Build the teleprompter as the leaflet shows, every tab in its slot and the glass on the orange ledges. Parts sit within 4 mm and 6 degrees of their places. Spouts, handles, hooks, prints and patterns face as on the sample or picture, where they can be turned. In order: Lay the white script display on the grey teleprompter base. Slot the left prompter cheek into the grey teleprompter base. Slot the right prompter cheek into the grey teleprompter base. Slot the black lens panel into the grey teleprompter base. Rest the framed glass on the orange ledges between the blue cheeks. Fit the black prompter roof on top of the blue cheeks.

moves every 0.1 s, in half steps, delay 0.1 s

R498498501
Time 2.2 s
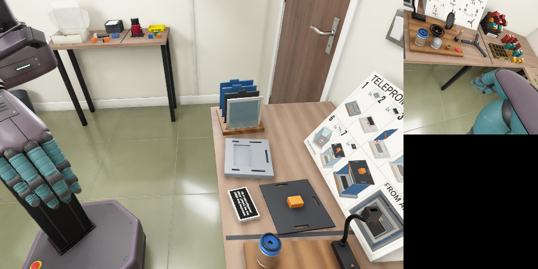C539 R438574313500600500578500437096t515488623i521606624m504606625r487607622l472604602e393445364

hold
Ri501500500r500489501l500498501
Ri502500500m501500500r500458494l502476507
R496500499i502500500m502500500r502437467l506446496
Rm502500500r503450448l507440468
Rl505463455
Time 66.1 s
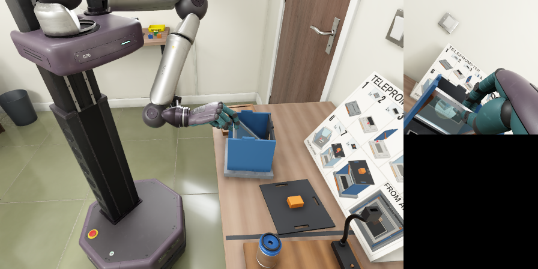C539 R519618396577563492563422496000t515539624i522554625m509554625r491540561l480538554e490545451

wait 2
Rt503523490i499489495m497489494l499500500
Rt501508497i499496498m499496498l499500500
Rt500499500i500501500m500501500l501500500
Rt500497500i499503500m501503500l501500500
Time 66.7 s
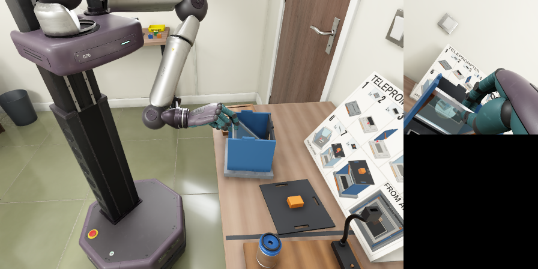C539 R519618396577563492563422496002t515538624i522556625m509555625r491540561l479538554e490545451

Rt500496500i500505500m501505500
Rt500483500i500514500m502517500r500500502l500500502
Rt500471499i501526500m501524500r500500503
Rt500477500m498521500r499501503l500501504
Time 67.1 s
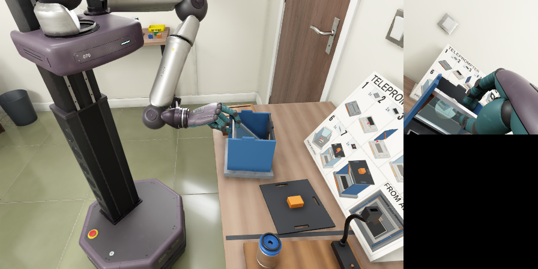C539 R519618396577563492563422496024t515527624i522566625m510567625r491540562l479538555e490545451

Ri501514500m498513500r499500502
Rr500500502
Rm498502500l500500501
Rr500500501l500500501
hold
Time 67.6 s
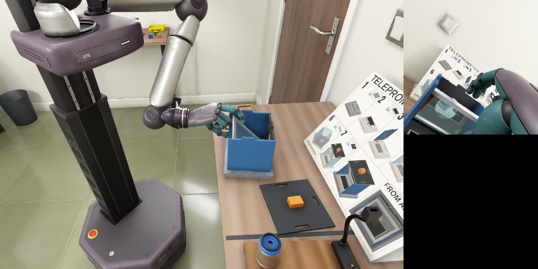C539 R519618396577563492563422496061t515509624i524584626m507584625r490540566l479539559e490545451

Rt500501500
R494498501
R483488502
R469474501e490500524
R464448489500498508500e485492537
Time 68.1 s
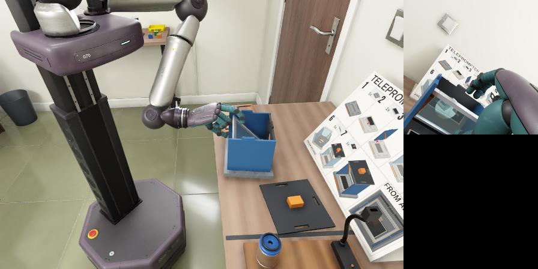C539 R518618396577563492563422496060t515509624i524584626m507584625r490540566l479539559e490545451

R462428470500496516500e488484532
R466424436502494525500
R474438405503494532500
R499468385504492536500
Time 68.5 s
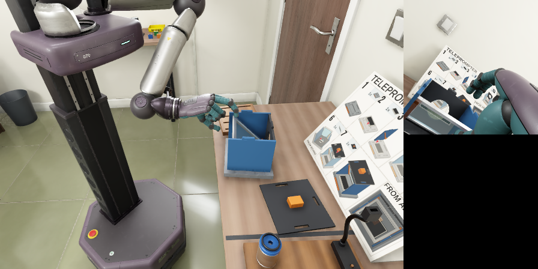C539 R512608392572569494569428497060t515509624i524584626m507584625r490540566l479539559e489543456

R529498380503492540500e525512430
R562524392501492539500e520512435
R585540405499492539500e515510446
R599552423499492539500e509514455
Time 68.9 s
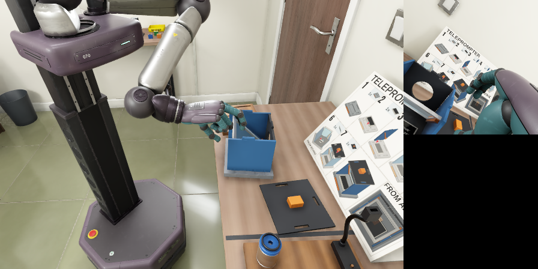C539 R517608371553585499585447499060t515509624i524585626m506584625r490540566l479539559e493546443

R607558434499492539500e508512459
R611562443499492539500e507514454
R613566449497492538500e507516448
R614570454497492538500e505520439
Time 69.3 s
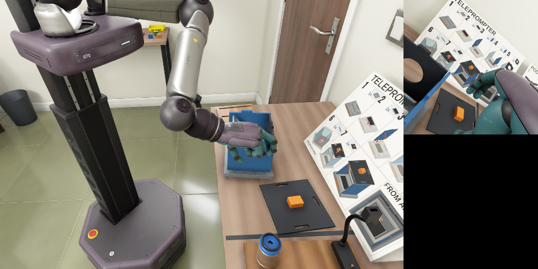C539 R534618359532595502595468504060t515509624i524585626m506584625r490540566l479539559e494548434

R612572455495492538500e503522429
R602574461496492534500e501524420
R586574468495492530500e498526417
R563564478496494524500e494524431
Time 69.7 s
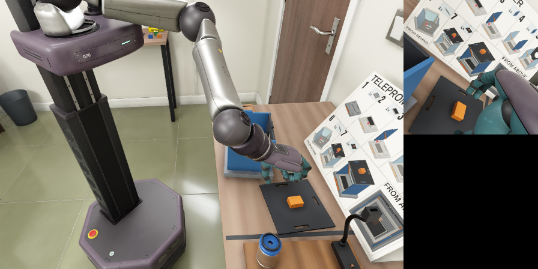C539 R551631351510599501599490509060t515509624i524585626m506584625r490540566l479539559e494552421

R540550489496496516500e493520451
R519530498498498508500e495514472
Re497508489
hold
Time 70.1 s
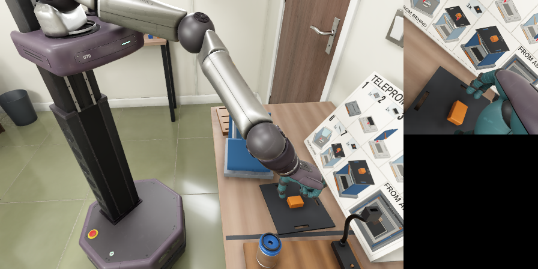C539 R557639349500600500599500512060t515509624i524585626m506584625r490540566l479539559e493554415

R498500500500500500500
hold
R498498500
hold
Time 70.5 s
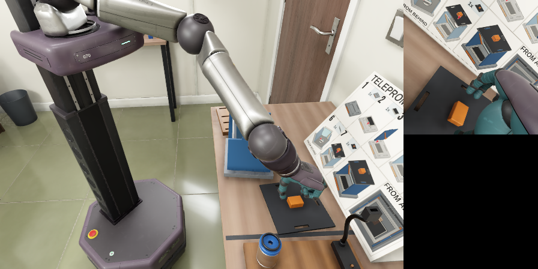C539 R558639349500600500599500512060t515509624i524585626m506584625r490540566l479539559e493555415

R498506501t500506500i500496500m500495500
R500522500e499498485
R500536500i500495500m500495500e500498475
R500540500t500504500i500495500m500495500e498504475
R498532500t500504500i500495500m500495500
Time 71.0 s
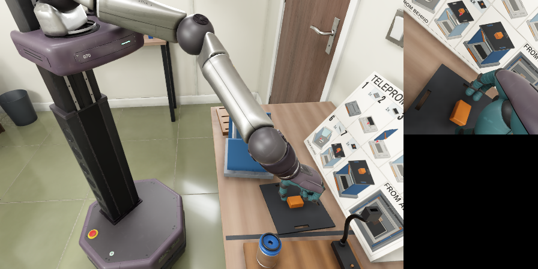C539 R558643349500600500599500512049t515515624i524580626m506579625r490540566l479539559e493555412

Ri500495500m500495500
Rt500503500i500495500m500495500
Rt500503500i500494500m500495500
Rt500504500i500494500m500495500
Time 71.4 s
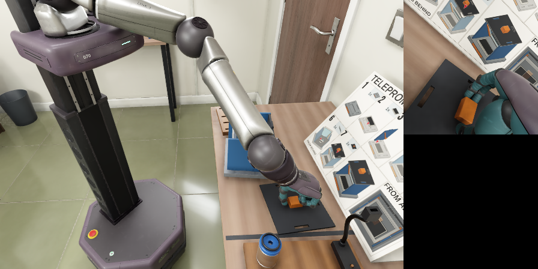C539 R558647349500600500599500512039t515519624i524573626m506573625r490540566l479539559e493556411

R498498500i500494500m500501500
Rt499504500i500494500
Rt500508499i500495499m500496499r500500499l500500499
Rt501518496i499492497m499489497r500500497l501500498
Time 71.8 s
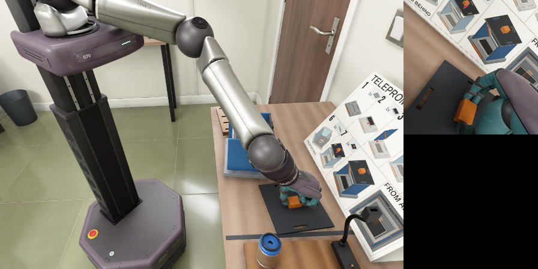C539 R558647349500600500599500512034t515521624i524568626m506572625r490540566l479539559e493556411

Rt502526493i498488496m499486496l501500497
Rm500489496r500500497
Rt503526492i498486496m500488496r500500497l501500497
Rr500500497
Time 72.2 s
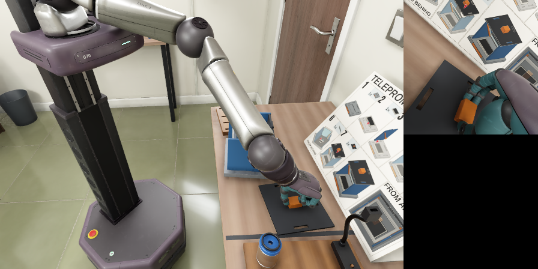C539 R558647349500600500599500512030t515523624i523568625m506568625r490540563l479539556e493556411

Rr500500497l500501498
R498494500r500500497l500500498
R498480500
R498458500r500501498l500501498
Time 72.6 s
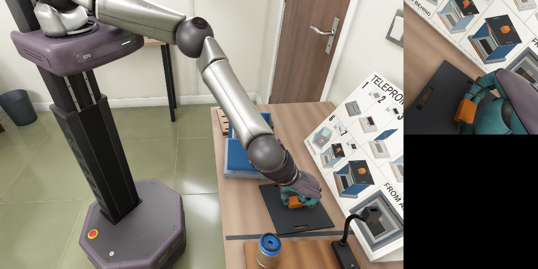C539 R558647349500600500599500512030t515523624i523568625m506568625r490540559l479539553e493555411

R498428501
R498402501e518454529
R498382500r500501499l500501499e519442531
R496372501e517440533
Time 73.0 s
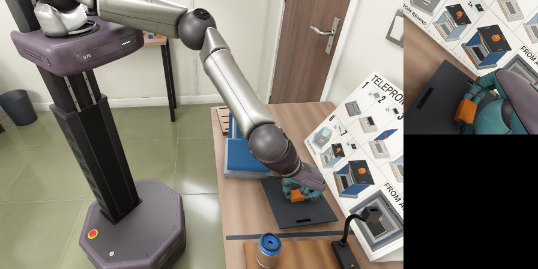C539 R558637349500600500599500512030t515523624i523568625m506568625r490541558l479540552e495550414

R495366503e514436534
R491368512500504500500r499501499l500501499
R477384536502508500500
R459406566502512500500
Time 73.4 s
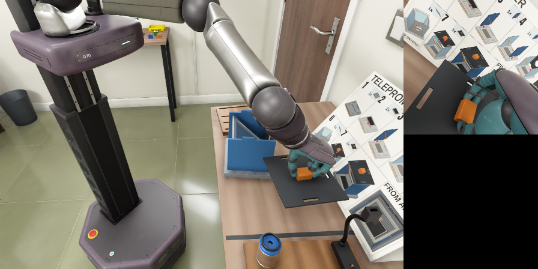C539 R558613350500600499599500511030t515523624i523568625m506568625r490542556l478542551e498537424

R445428590501514502500e487454618
R437448604500514502500e473468634
R434462609500516502500e462476637
R433472613500516502500
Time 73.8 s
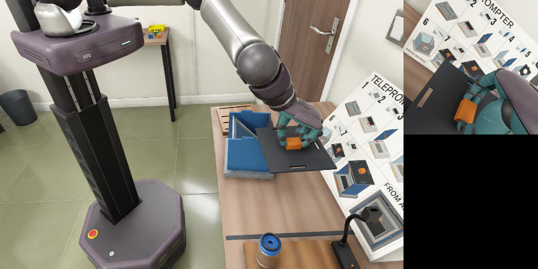C539 R551602362500600500600500504030t515523624i523568625m506568625r490542556l478542550e496531439

R431482615501516502500
R431490613501514502500e437478623
R435508606500514502500e431492613
R443524591500512502500e434506595
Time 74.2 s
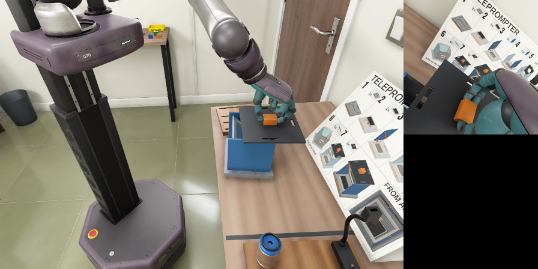C539 R539599384499600500600501493030t515523624i523568625m506568625r490542556l478542550e485526466

R460534562500510500500
R477538534
R489528512
R495512503500502502500
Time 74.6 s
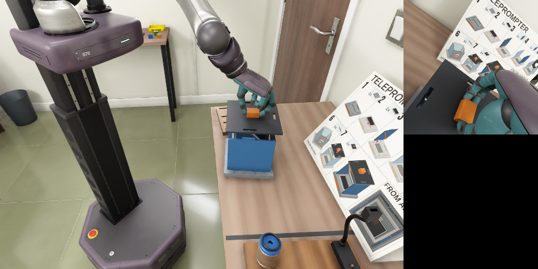C539 R533604394499600500599501488030t516523624i523568625m506568625r490542556l478542550e479529474

hold
hold
hold
hold
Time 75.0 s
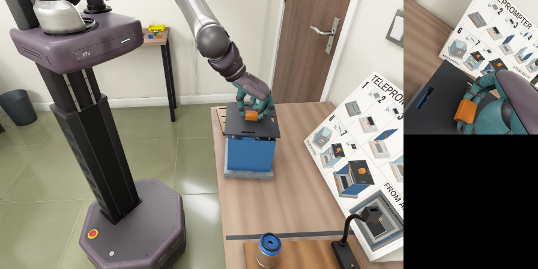C539 R532605395498600500599502487030t516523624i523568625m506568625r490542556l478542550e479528474

R498502500499498498500
R498508500
R498514500499498498500
R498514500
R496514499
